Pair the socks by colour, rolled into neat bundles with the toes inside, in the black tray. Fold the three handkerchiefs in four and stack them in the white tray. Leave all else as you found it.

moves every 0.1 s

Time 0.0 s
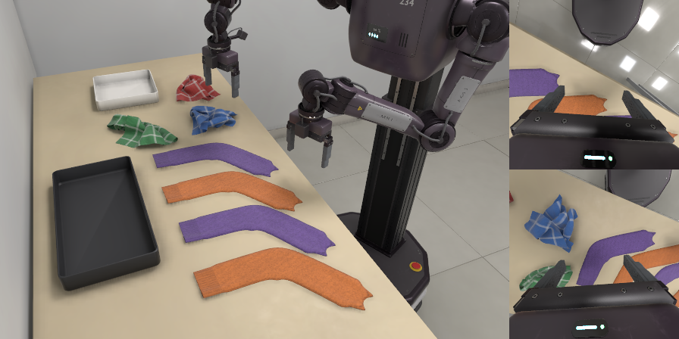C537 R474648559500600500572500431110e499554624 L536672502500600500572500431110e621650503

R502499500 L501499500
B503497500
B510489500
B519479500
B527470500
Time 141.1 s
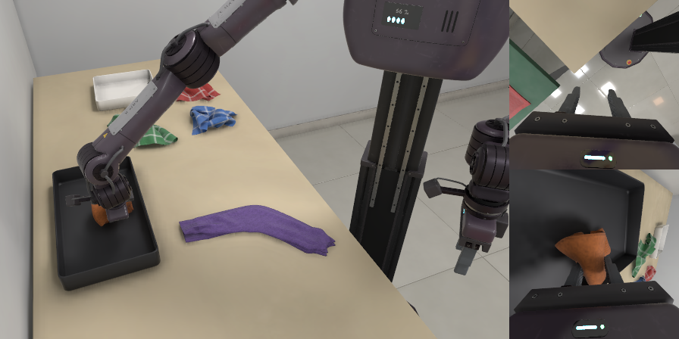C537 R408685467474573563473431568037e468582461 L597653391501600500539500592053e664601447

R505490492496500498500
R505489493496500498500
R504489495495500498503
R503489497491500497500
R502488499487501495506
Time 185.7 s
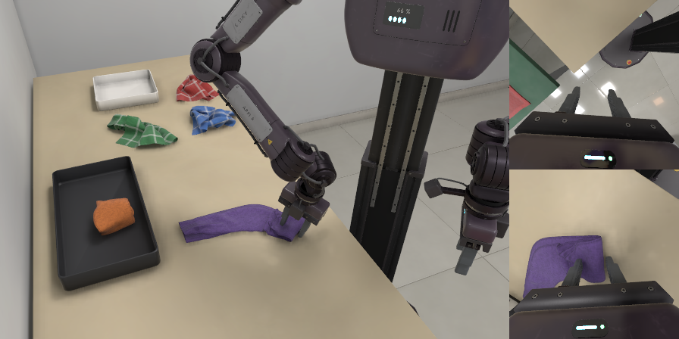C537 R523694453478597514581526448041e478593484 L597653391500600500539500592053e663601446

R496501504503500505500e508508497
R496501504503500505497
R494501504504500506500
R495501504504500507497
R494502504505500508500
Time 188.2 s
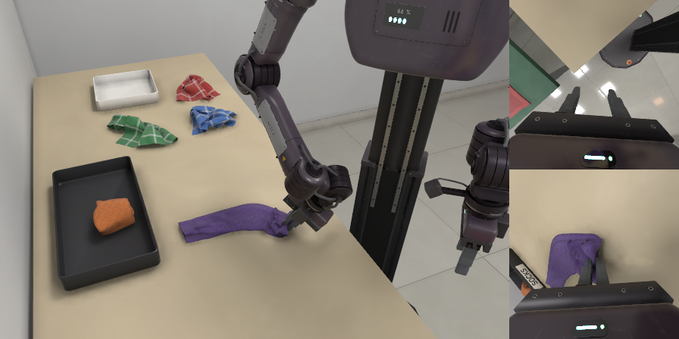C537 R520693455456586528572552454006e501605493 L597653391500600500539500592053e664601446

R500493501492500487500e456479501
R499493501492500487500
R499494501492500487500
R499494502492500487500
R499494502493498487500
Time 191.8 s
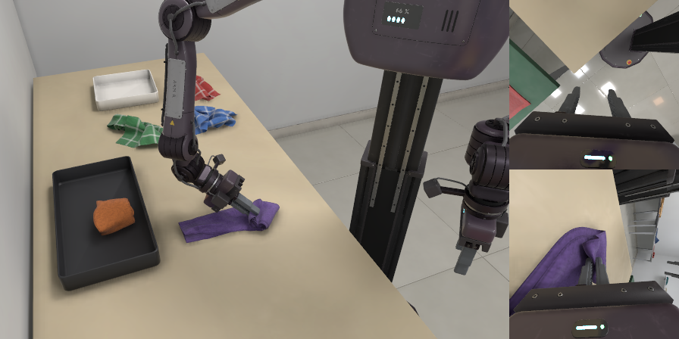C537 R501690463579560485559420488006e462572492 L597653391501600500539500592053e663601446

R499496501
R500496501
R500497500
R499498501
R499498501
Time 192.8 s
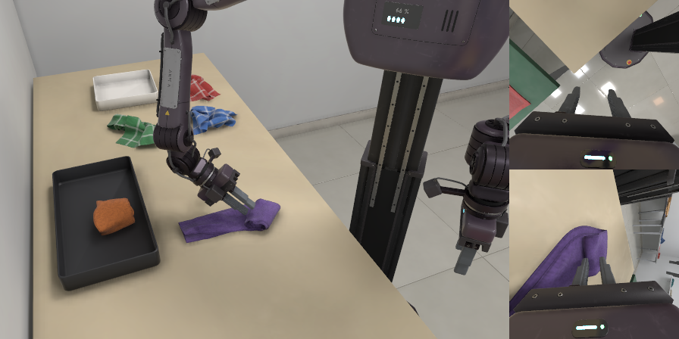C537 R496686464575565485563424487020e460567494 L597653391501600500539500592053e663601446

R492492502501500505500
R494491502501499505506
R497492502502499509500
R500493501503500514512
R502493501503500516500
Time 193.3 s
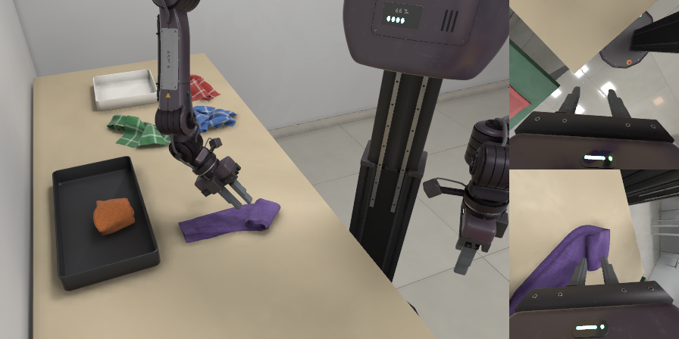C537 R494683464562578488576437485032e458557498 L597653391501600500539500592053e663601447

R504492500503500517511
R506491499503500517500
R508491498503500516506
R510491498503500516500
R513490498503500517506
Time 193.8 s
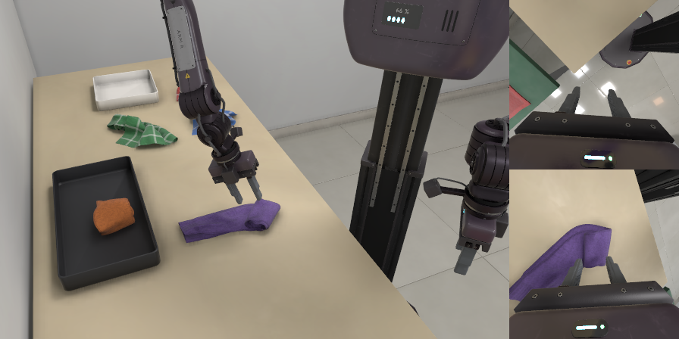C537 R498678463534594494592465482049e456547501 L597653391501600500539500592053e663601446

R516490498503500517500
R516490498503500515500
R510493499502500509500
hold
R500500500500500501500
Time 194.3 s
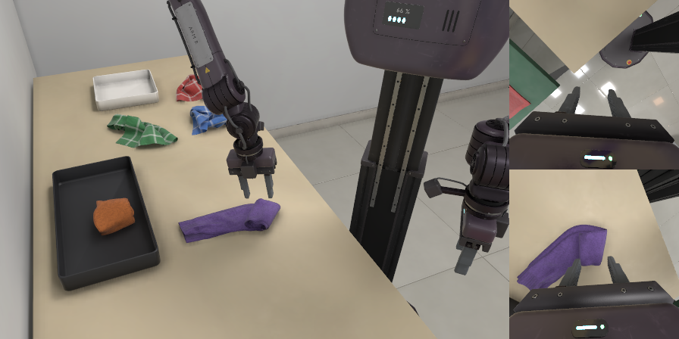C537 R503674463517598497597482481050e456548501 L597653391501600500539500592053e663601446

hold
hold
R505502500502502506500
R509504499503504512500
R510505498504504513500e502524490
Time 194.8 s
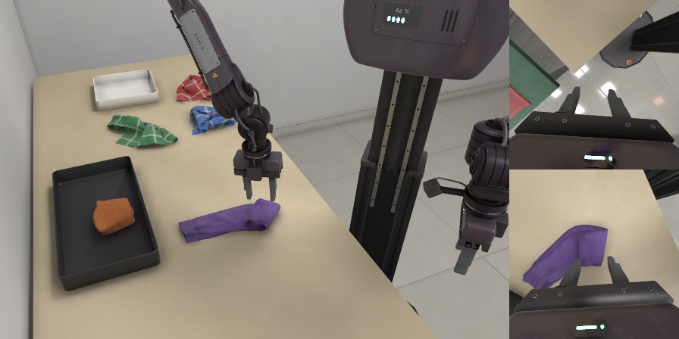C537 R505676462506600500597494477050e457552500 L597653391501600500539500592053e663601446

R509506499504504514500
R507507499504504514500
R506508501504505514500
R504508500504505514500
R503508500504504513500
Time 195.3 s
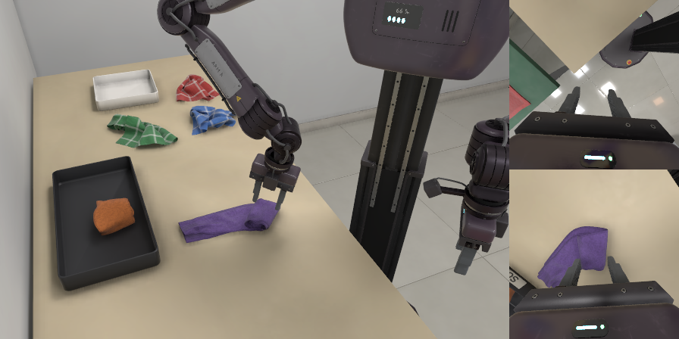C537 R507680462483598507593519470050e461569494 L597653391501600500539500592053e664601446

R501509500503504514500
R500510501503504513500
R501511501502502508500
R501513501501501503500
R501515501
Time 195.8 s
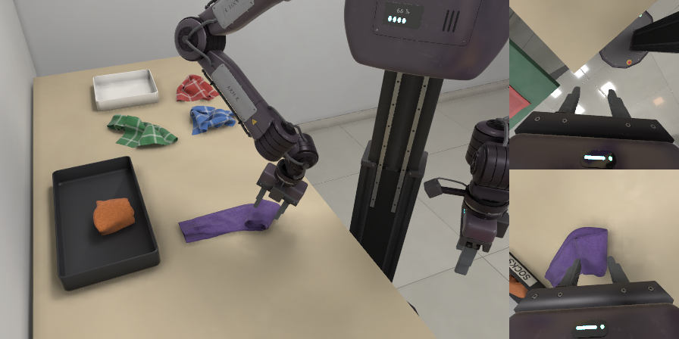C537 R507686461466593513587536466050e469583491 L597653391500600500539500592053e664601446

R500515501500500500496
R500512500
R501508501
R500504501500500501496
R499501502501500503500
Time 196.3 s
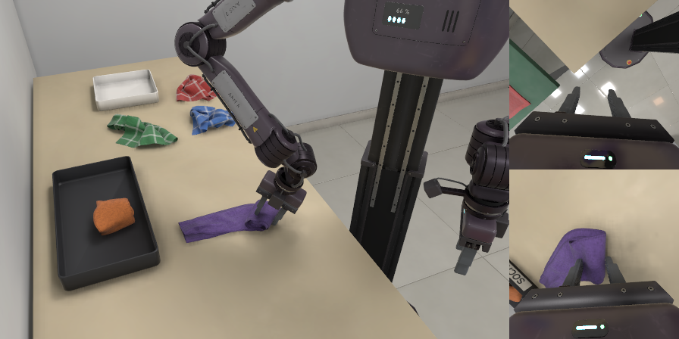C537 R507692461465593513587537466042e470584488 L597653391501600500539500592053e664601446

R498500502502500504496
R498500502502500504500
R498500502502500504496
R498500501501500505500
R498500502501500505496
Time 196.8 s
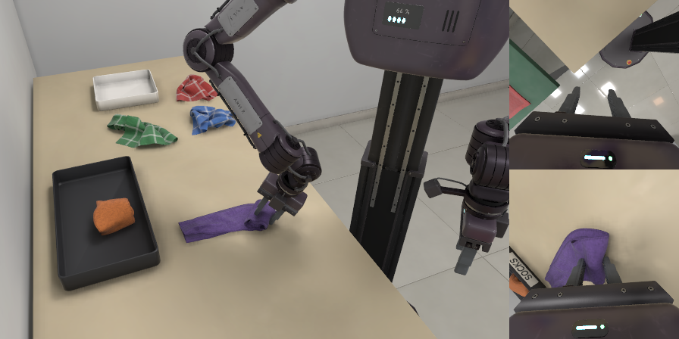C537 R505692462457589516583546468030e474588489 L597653391501600500539500592053e664601446

R497500502502500504500
R498500502502500504496
R497500502502500505500
R497501502501500505496
R498501501501500504500
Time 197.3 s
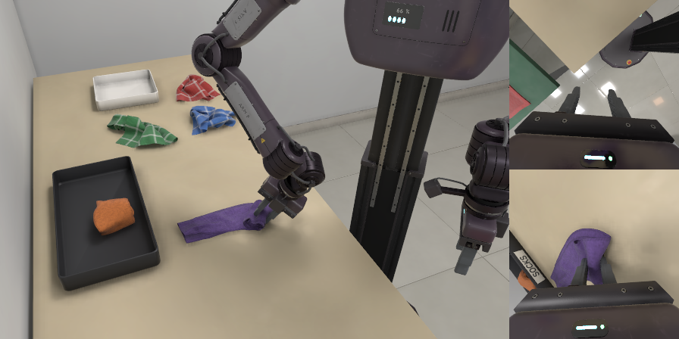C537 R504693463450585519579553469022e478592491 L597653391501600500539500592053e664601446

R499500501501500502496
hold
R501500501500500500496
hold
R501500500500500500496
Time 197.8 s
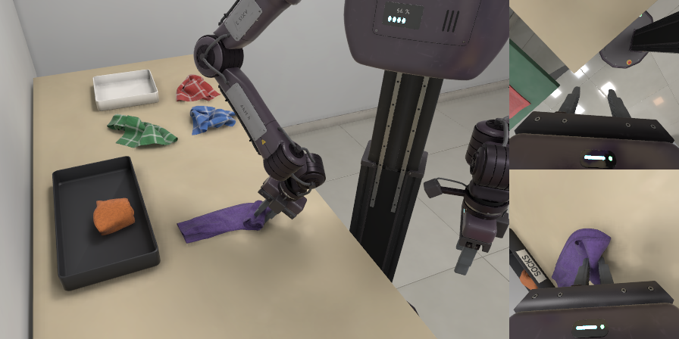C537 R503693463449584520578554470013e479592491 L597653391501600500539500592053e663601446

hold
R501500501500500500496
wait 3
R500500500500500500497
R500500500500500500506
hold
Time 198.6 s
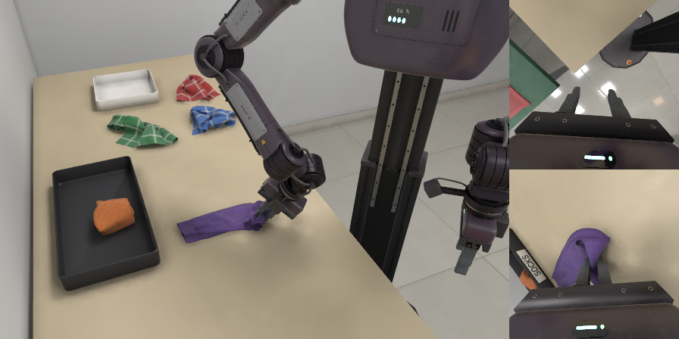C537 R503693463449584520578555470012e479593491 L597653391501600500539500592053e663601446

hold
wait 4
R501497500498499495500
R501494500496498491500e475481488
R500492501495498489506e470474487
R499492501496498488500
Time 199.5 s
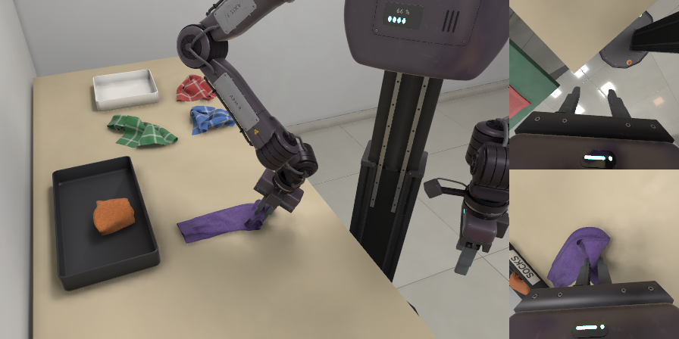C537 R503690463461591514586542469012e471585487 L597654391501600500539500592053e663601446

R500493502496498488500
R500493502496497488500
R499493502497495487500
R498494501497493486500
R497494501497492486500
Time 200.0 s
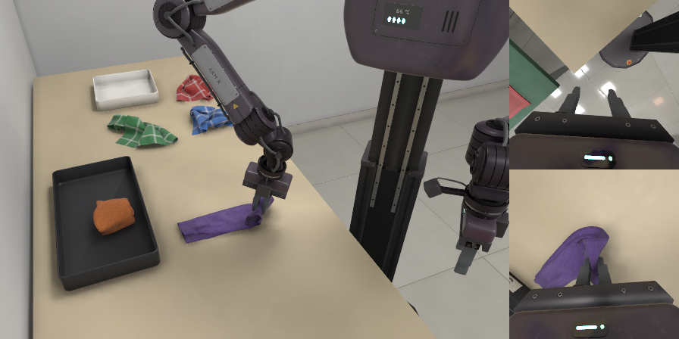C537 R502687463481598506595520475011e460569489 L597653391501600500539500592053e664601446

R495493501498492486500
R494493501498492486500
R493494501497492485500
R492494500497492485500
R492495500498492486500
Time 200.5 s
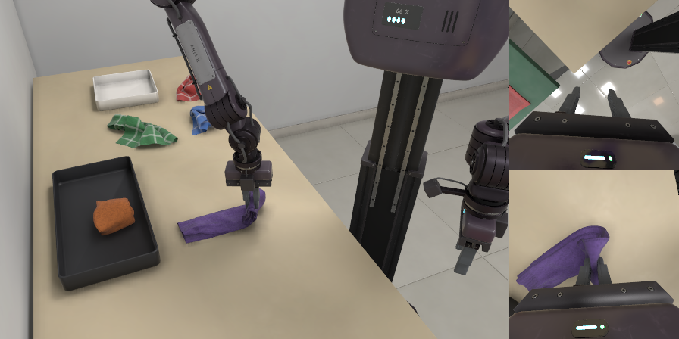C537 R498684463510599500599490491011e456555495 L597653391501600500539500592053e664601446

R492496501498492486506
R492497500498492486500
R492498500500491485500
R492500500501491485500
R491501500502491485500
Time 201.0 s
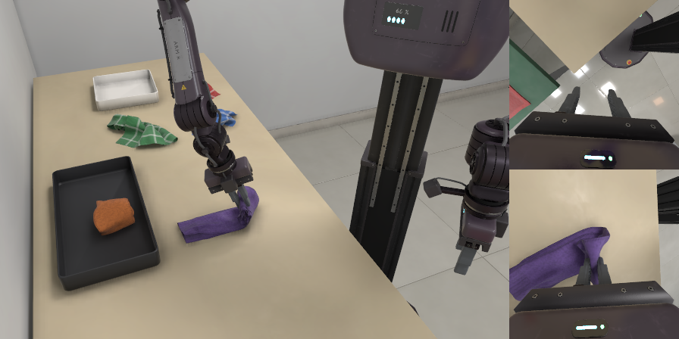C537 R493683463535594503594465505011e455552496 L597653391501600500539500592053e664601446

R490501499503490485500
R489502499503490484500
R489503499502491484500
R490503498502491485500e502521471
R492503499503491486500
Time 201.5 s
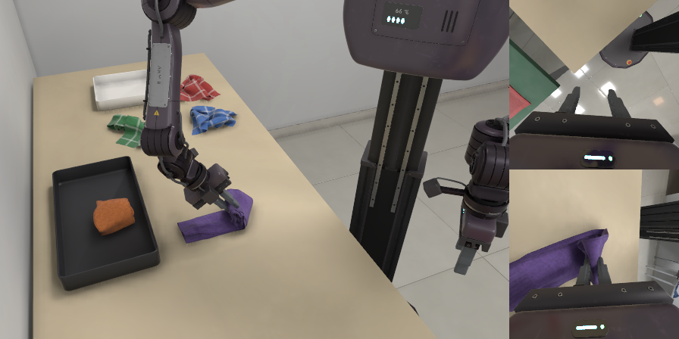C537 R486685462561578517575437520011e456561485 L597653391501600500539500592053e664601446

R492504498503492487500
R493505499504493488500
R493506499504494489500
R494506498503495491506
R496503498502497495500
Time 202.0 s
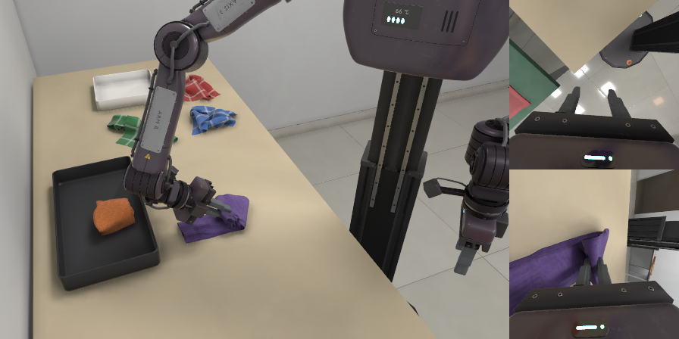C537 R482688461573563528558422523011e464576463 L597653391501600500539500592053e664601446

hold
hold
hold
hold
hold
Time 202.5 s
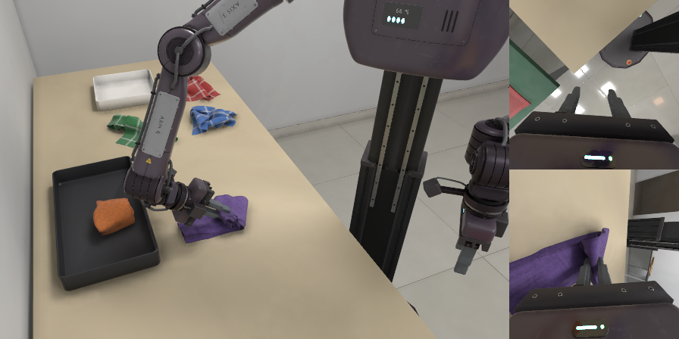C537 R481688461573562529557421523011e466578460 L597653391501600500539500592053e664601446

hold
hold
hold
R501502499500499500500
R500504497500498500510
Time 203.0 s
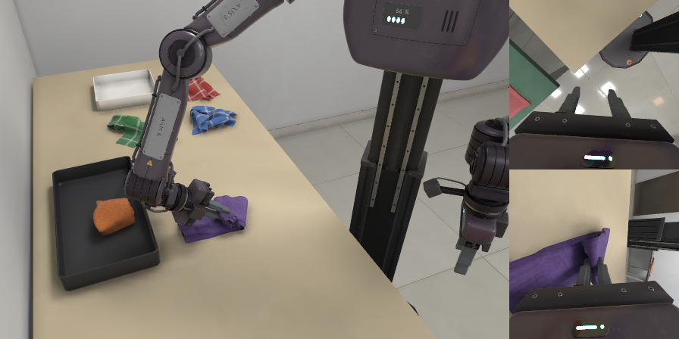C537 R481689461573561530557421523011e466579459 L597653391501600500539500592053e664601446

R500501497499498500503
R499498499499499500517
R499496500500500500500
R500496500
R500496500
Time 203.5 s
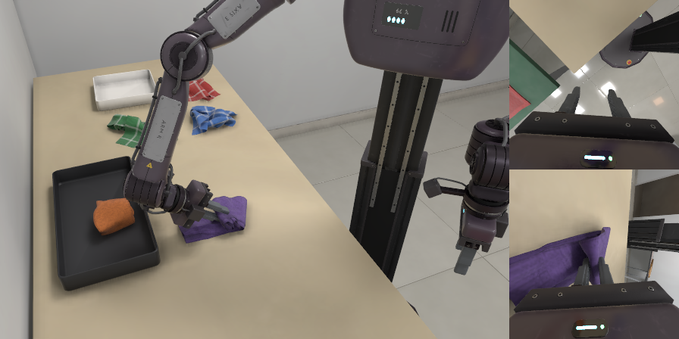C537 R480688460573562531557421524023e467579457 L597653391501600500539500592053e664601446

R500497500
R500498500
R499498499
R497496499499500502500
R494495498499500504500
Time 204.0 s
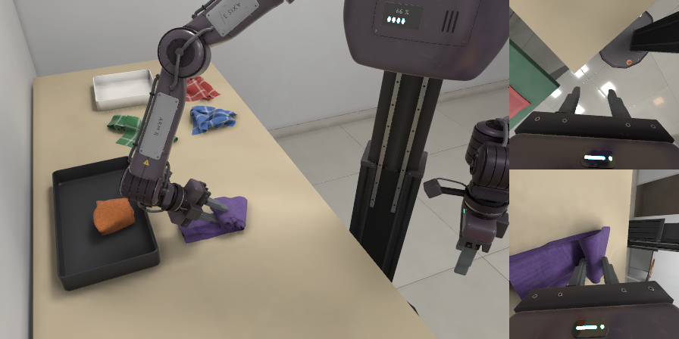C537 R479687459572562530557422525028e466578458 L597653391501600500539500592053e664601446

R492493497498500505500
R492492496498500504500
R493491497498500504500
R495491498498500505507
R497492500496500509500
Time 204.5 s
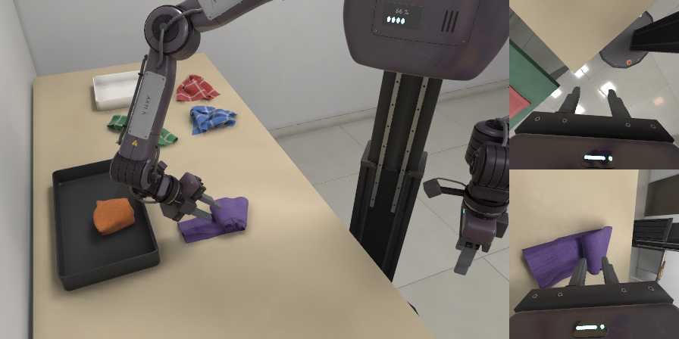C537 R474683457565571528565429528028e460570465 L597653391501600500539500592053e664601446

R500493500494500514514
R501492501493500516500
R502492500493500516513
R505492501493500516500
R507492502493500516507
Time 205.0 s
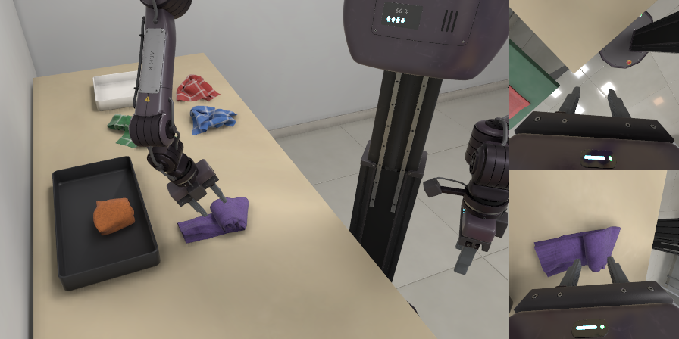C537 R475679458540590517583456535055e454555485 L597653391501600500539500592053e664601447

R508491502493500516500
R510491503493500516507
R512490505493500516500
R513490506493500516507
R516490507493500516500
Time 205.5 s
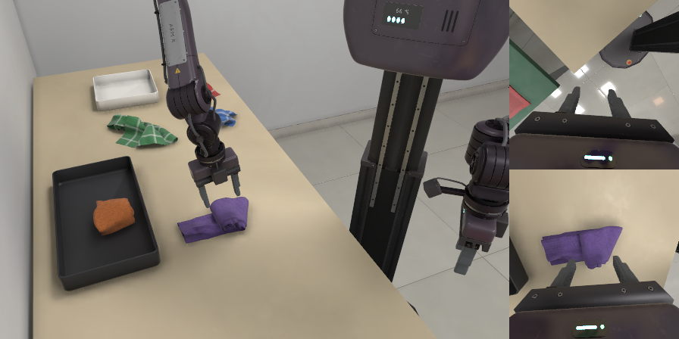C537 R480675459514599506591485539070e455545497 L597653391501600500539500592053e664601446

R516490507494500514500
R510493505496500509500
R504497502
hold
hold
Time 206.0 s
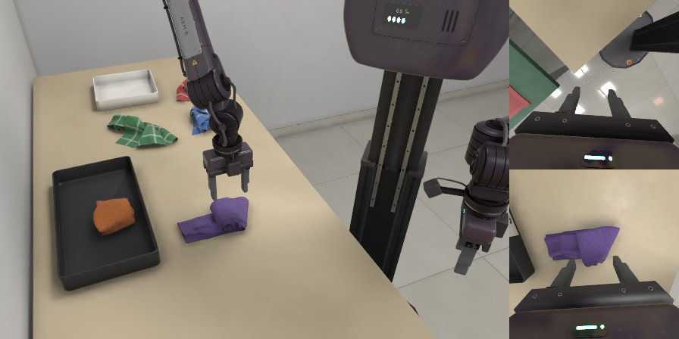C537 R484672461500600499592500539070e456542501 L597653391501600500539500592053e663601446

hold
hold
R507504503498501506500
R511508504496503513500
R513508505495504515500
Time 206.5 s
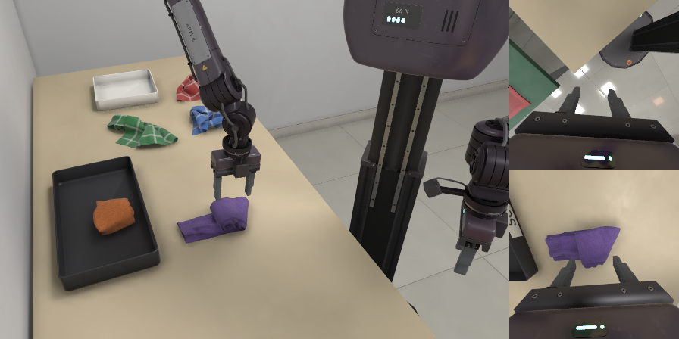C537 R486674462488599496592513536070e455545499 L597653391501600500539500592053e664601446

R512507504494503515500
R509508503494503515500
R506509503495503515500
R503509502495504515500
R501508502495504514500e510540476
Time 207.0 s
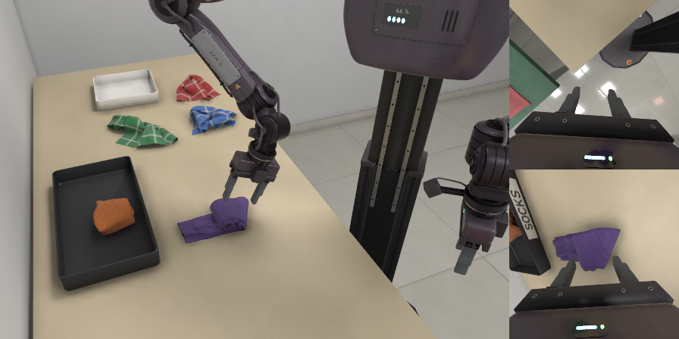C537 R490679464460591488587541527070e457561494 L597653391501600500539500592053e664601446

R501508502497502509500e508529481
R500510499
R501512500499500501500
R501512500
R501511500
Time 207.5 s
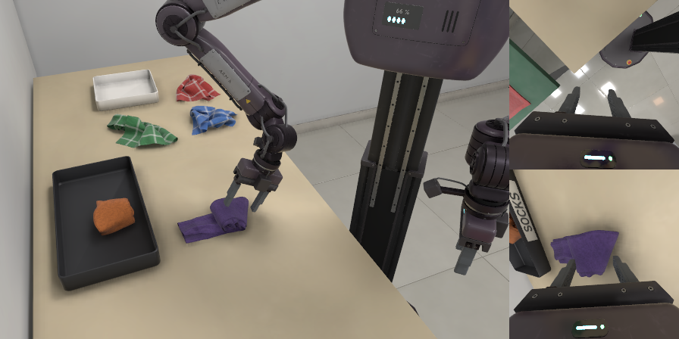C537 R490685464455588487584547526070e461571488 L597653391501600500539500592053e664601446

R500510500500500500496
R501510500
R501508500
R500505500
R499502500499500501496
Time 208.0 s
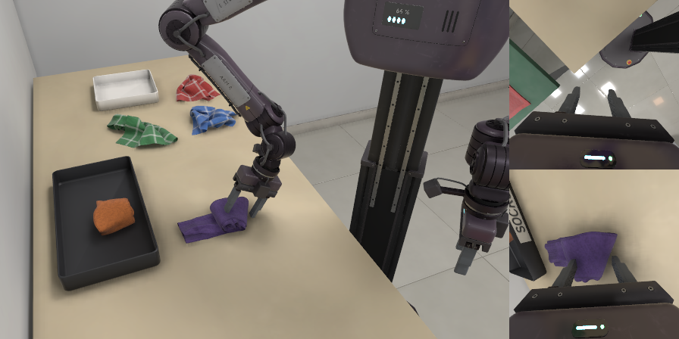C537 R489690464455588487584547526062e462573488 L597653391501600500539500592053e664601446

R498501500499500502500
R498501500500500502496
R498501499500500502500
R498501499499500502496
R498501500
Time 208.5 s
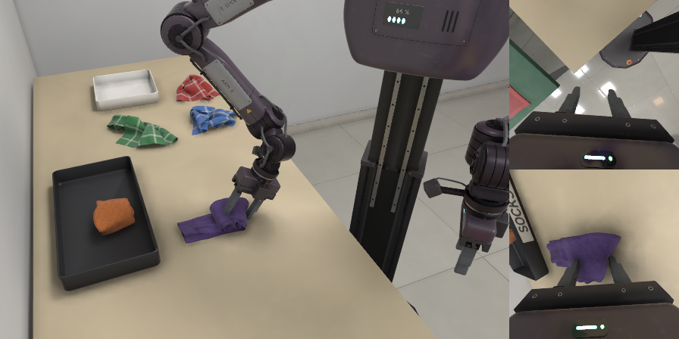C537 R488691463452586486583550525054e463575486 L597653391501600500539500592053e664601446

R497501500499500501496
R497501499500500502500
R498501499500500502496
R497502499499500502500
R497502500499500502496
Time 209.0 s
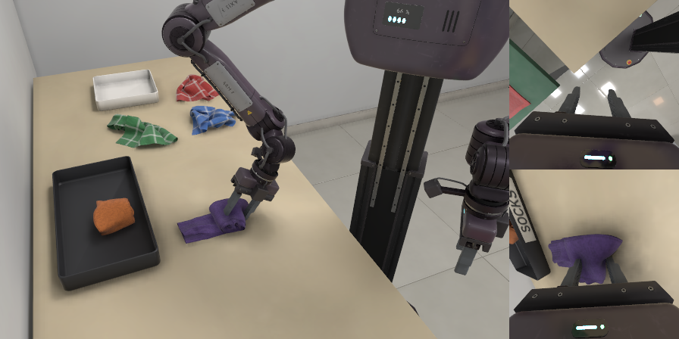C537 R487691463450585485582552525046e463576486 L597653391500600500539500592053e664601446

R496503499
R496503499500500502496
hold
R498503500500500501496
hold
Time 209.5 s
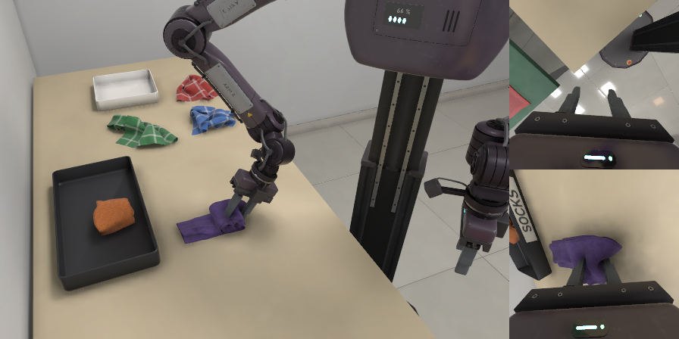C537 R485692462448584485580554525033e464577485 L597653391500600500539500592053e663601446

R499502501499500500496
hold
R500501501500500501496
hold
R501500501500500500496
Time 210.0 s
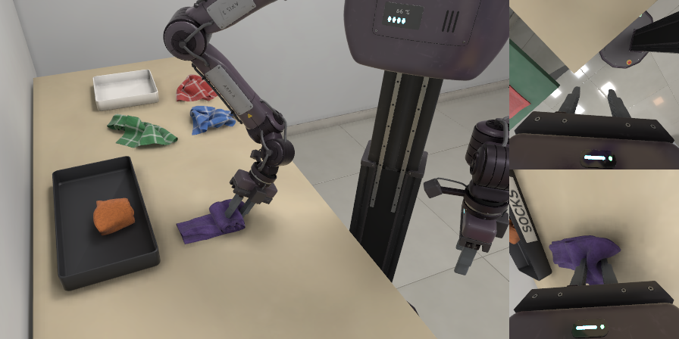C537 R485693462448584484580555524025e464577485 L597653391501600500539500592053e664601446

hold
R500500501500500500496
hold
R501500501500500500496
hold
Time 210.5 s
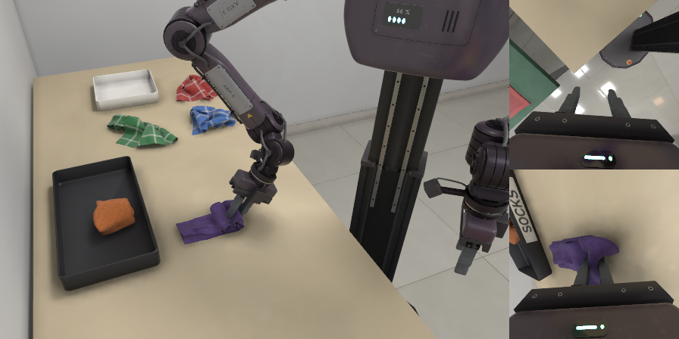C537 R485693462448584484580555524016e464577485 L597653391501600500539500592053e663601446

R501500501500500500496
hold
R501500500500500500496
hold
R501500501500500500496
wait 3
R500493500502499493500
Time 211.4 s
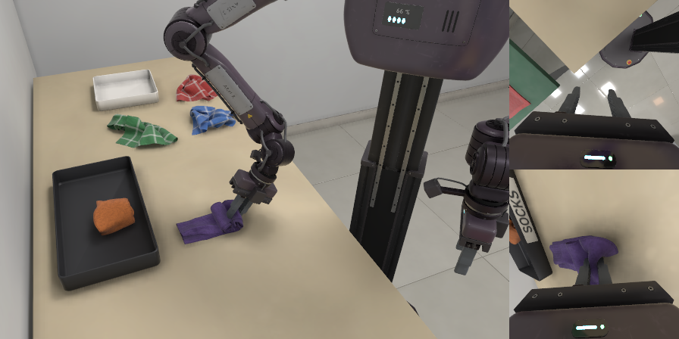C537 R485693462447584484580555524012e464578485 L597653391501600500539500592053e664601446

R499487499504498487500
R498486499505497485497
R498487499504497486497
R497488498504498486500
R496490498505499486500
